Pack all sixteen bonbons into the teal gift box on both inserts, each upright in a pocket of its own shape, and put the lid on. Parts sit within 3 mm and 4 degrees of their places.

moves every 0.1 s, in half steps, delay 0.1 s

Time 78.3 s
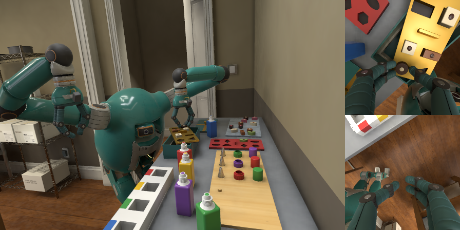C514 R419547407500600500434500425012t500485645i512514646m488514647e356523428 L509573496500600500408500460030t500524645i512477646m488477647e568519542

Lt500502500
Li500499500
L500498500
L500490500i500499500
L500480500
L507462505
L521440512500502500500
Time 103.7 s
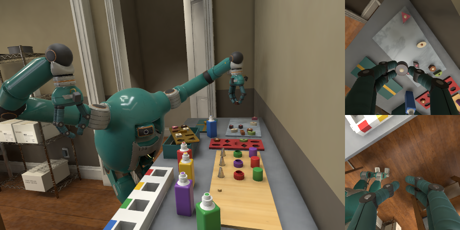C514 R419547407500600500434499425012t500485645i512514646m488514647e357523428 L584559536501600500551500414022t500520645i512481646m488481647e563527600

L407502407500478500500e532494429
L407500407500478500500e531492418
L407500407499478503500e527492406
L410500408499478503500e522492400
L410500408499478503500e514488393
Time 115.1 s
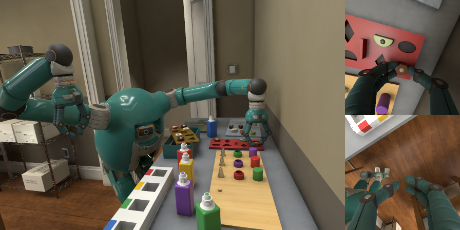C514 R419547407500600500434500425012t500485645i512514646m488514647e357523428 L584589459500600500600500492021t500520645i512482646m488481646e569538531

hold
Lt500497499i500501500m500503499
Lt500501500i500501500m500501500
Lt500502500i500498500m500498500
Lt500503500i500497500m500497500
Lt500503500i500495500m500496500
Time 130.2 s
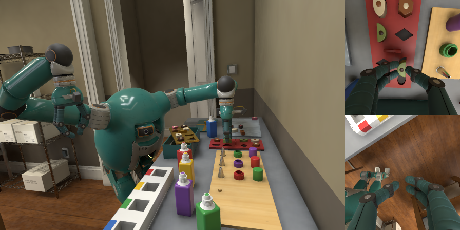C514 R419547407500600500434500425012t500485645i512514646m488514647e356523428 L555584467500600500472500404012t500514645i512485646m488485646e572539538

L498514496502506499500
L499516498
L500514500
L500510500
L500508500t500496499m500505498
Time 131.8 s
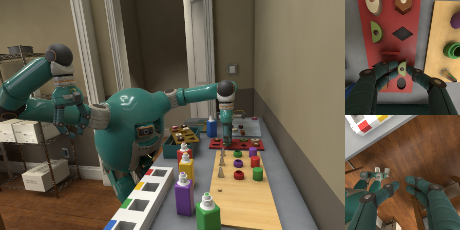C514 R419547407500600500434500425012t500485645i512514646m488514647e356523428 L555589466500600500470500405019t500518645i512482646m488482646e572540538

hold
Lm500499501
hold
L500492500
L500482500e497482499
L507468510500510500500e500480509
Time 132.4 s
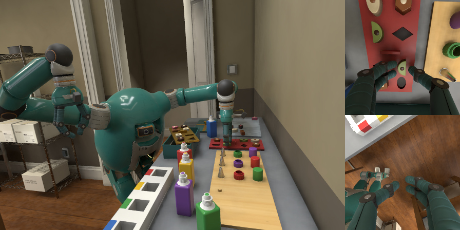C514 R419547407500600500434500425012t500485645i512514646m488514647e357523428 L555587466500600500470500405024t500521646i512480646m488480647e572539538

L521458525500530500500e504482522
L536462542500552500500e511486544
L551480558500570500500
L560492567500582500500
L561498570500588500500
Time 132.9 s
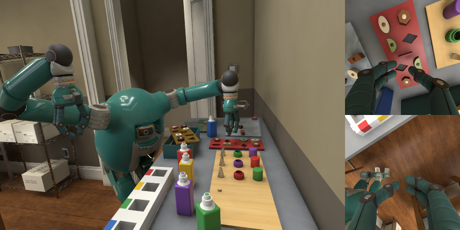C514 R419547407500600500434500425012t500485645i512514646m488514647e357524428 L565579479500600500427500432024t500521646i512480646m488480647e575537551

L560500568500586500500
L560500567500584500500
L554502560499578498500
L544502549501564497500
L534504537502548499500e497496535
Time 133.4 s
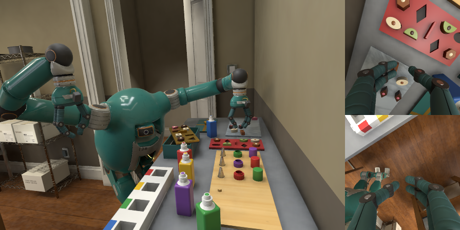C514 R419547407500600500434500425012t500485645i512514646m488514647e357524428 L580580496500600500400500498024t500521646i512480646m488480647e575538569

L520506522500530500500e497494521
L510506511500514500500
hold
hold
hold
L499506498i500499500m500499500
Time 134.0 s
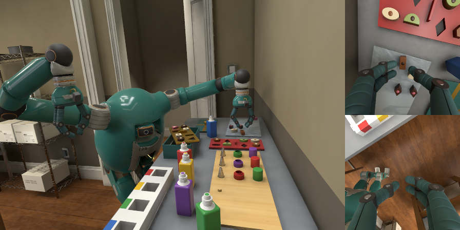C514 R419547407500600500434500425012t500485645i512514646m488514647e357524428 L582581499500600500401500512024t500521646i512480646m488480647e575537572

L499512498500502500500
L500520500
L500524500
L500526500
L499522498
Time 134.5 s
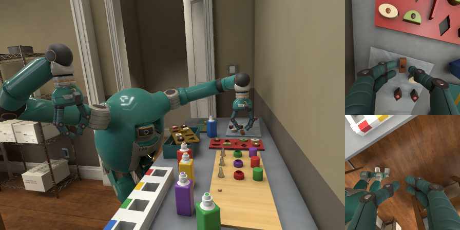C514 R419547407500600500434500425012t500485645i512514646m488514647e357524428 L582586499500600500401500513025t500521646i512480646m488479647e575539572

L499516498
L500510500
hold
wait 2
Lt500494500i500505500m500506500
hold
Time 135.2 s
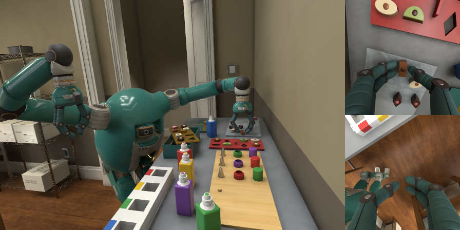C514 R419547407500600500434500425012t500485645i512514646m488514647e357524428 L582588499500600500401500513023t500520646i512480646m488480647e575540572

L500500500499502498500m500506500
L500502500t500496500i500505500m500505500
Lt500497499i500501500m500502499
L500500500t500494498i500503499m500504498
L500488500
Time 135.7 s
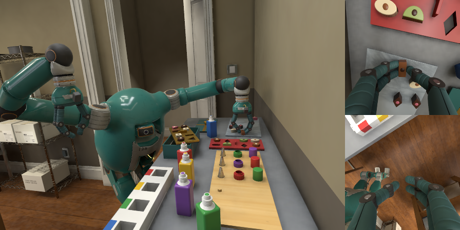C514 R419547407500600500434500425012t500485645i512514646m488514647e357524428 L582588499501600500401501513014t500516646i512484647m488485647e575540573

L499470498t500493497i500505498m500506498
L496442497500502500500t500494498
L488420495500506500500
L460416482500522500500
L428428467502540499500e495464453
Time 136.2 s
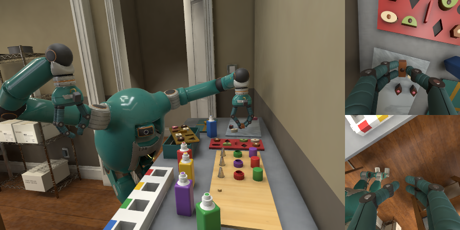C514 R419547407500600500434499425012t500485645i512514646m488514647e357524428 L580574498500600499401501517013t500515646i512485646m488485647e575535569

L403460457502552499500e493464445
L388484450501558502500e494480438
L383498448501562502500e493492428
L385500448500562500500e487484424
L386502449500562500500e480480419
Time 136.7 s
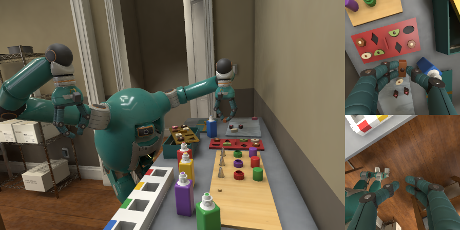C514 R419547407500600500434499425012t500485645i512514646m488514647e357524428 L553567485501600500423500564013t500515646i512485646m488485647e573529551

L386500449500562500500e476490411
L388500448501560502500e470494408
L393500450499556503500e462492409
L408502458498550501500e462486427
L427504469500540500500e465478448
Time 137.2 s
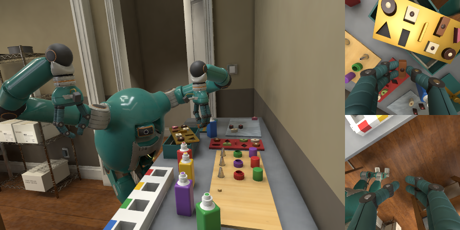C514 R419547407500600500434499425012t500485645i512514646m488514647e357523428 L523567470500600500469500595013t500515646i512485646m488485647e564526527

L454508480500526500500
L477510489498512501500
L491508495499504503500
hold
hold
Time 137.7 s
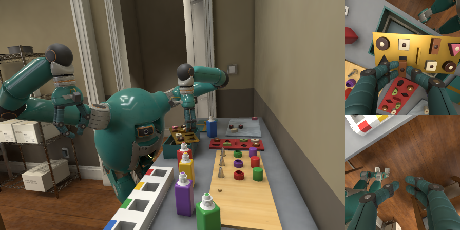C514 R419547407500600500434500425012t500485645i512514646m488514647e357523428 L514569466500600500485500599013t500515646i512485646m488485647e561525522

L499508503500500500500
L499516503500502500500
L499514503
L500508500
L500506500
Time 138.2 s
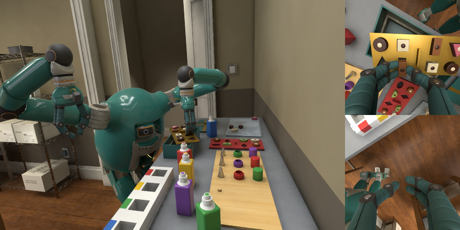C514 R419547407500600500434500425012t500485645i512514646m488514647e356523428 L514571467500600500486500599013t500515646i512485646m488485647e562526522

L500506500
L500506500
L500506500
L499504498
L499502498
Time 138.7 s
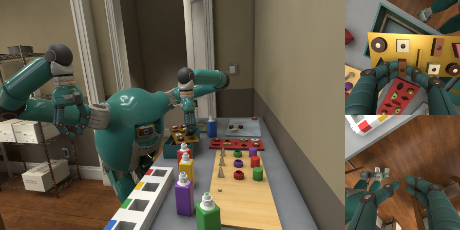C514 R419547407500600500434500425012t500485645i512514646m488514647e356523428 L514573467500600500486500599013t500515646i512485646m488485647e562527522

L500502500
hold
hold
hold
Lt500497499i500502500m500502500
Lt500499500i500501500m500501500
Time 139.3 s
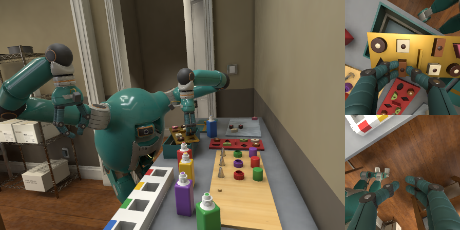C514 R419547407500600500434500425012t500485645i512514646m488514647e356523428 L514573467500600500486500599013t500515646i512485646m488485647e562527522

Lt500502500i500498500m500499500
Lt500503500i500497500m500497500
Lt500504500i500496500m500496500
hold
Lt500503500i500499500
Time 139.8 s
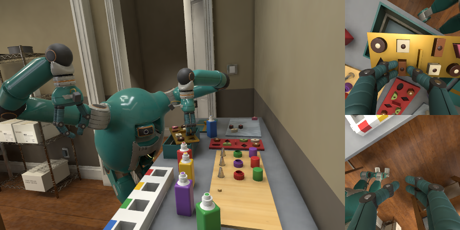C514 R419547407500600500434500425012t500485645i512514646m488514647e356523428 L514573467500600500486500599020t500519646i512481647m488482647e562527522

hold
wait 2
L500498500
hold
L500490500
L500478500
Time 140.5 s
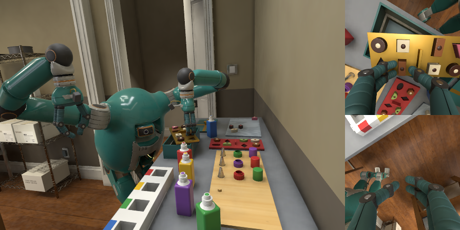C514 R419547407500600500434500425012t500485645i512514646m488514647e356523428 L514572467500600500486500599024t500521646i512480647m488480647e562527522

L507460505500490500500
L520444514500470500500
L539446525500444500500
L556468537500418500500e520470564
L566490543500402500500
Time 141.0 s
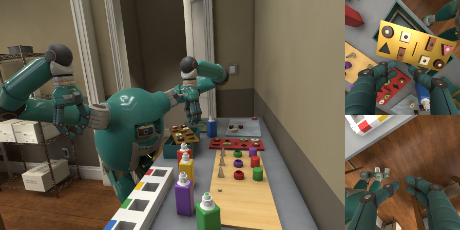C514 R419547407500600500434500425012t500485645i512514646m488514647e356523428 L522561472500600500449500586024t500521646i512480647m488480647e564520531

L570498546500398500500
L570500546501400502500
L570500546501398502500e517494574
L569500544500396500500e512492574
L569500544500398500500e508494570
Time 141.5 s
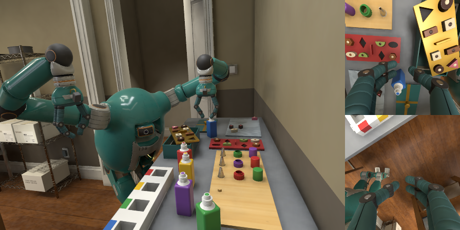C514 R419547407500600500434500425012t500485645i512514646m488514647e356523428 L542560486500600499400500498024t500521646i512480647m488480647e569518552

L570500546500398500500e506500566
L570500546503398501500e503502561
L569500544501398502500e501502560
L569500544500398500500e499504556
L570500546500398500500e498506555
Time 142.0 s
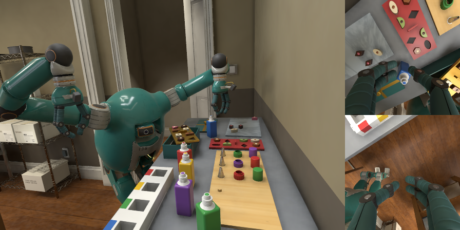C514 R419547407500600500434500425012t500485645i512514646m488514647e357523428 L559561497499600500437499423024t500521646i512480647m488480647e570519570

L570500546500398500500e496506551
L566518543502402499500
L558550536502414499500
L542572526500438500500
L520580513500470500500
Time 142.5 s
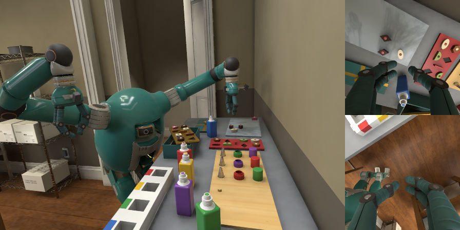C514 R419547407500600500434500425012t500485645i512514646m488514647e356523428 L574570508500600500513500401024t500521646i512480647m488480647e569523582

L506566504
L500546500
L499524498
hold
L500502500
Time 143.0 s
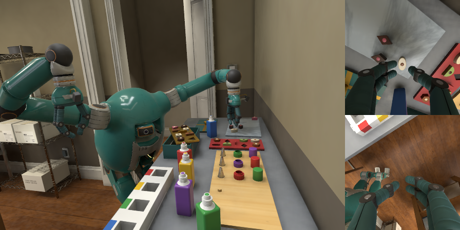C514 R419547407500600500434500425012t500485645i512514646m488514647e356523428 L575581509500600500516500401024t500521646i512480647m488480647e570526583

hold
hold
L500504500500498500500t500502500i500497500m500497500
L500510500
L500518500
L498524501
